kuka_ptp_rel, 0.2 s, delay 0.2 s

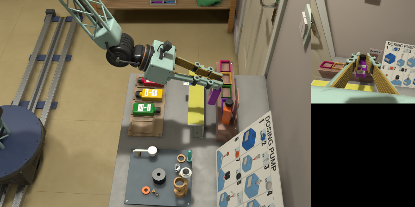R joints 10 56 96 -12 -40 4, 1154 -158 234, 92 -3 -38, -2 -100 3, 24. Torso joints 166. Camera 1080 -990 1204, -10 60 -80, 99 8 -6

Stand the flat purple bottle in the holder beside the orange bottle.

PTP_REL {A1 0.17, A2 1.47, A3 -1.25, A4 -0.42, A5 -2.50, A6 0.66}
GRIP(20.1)
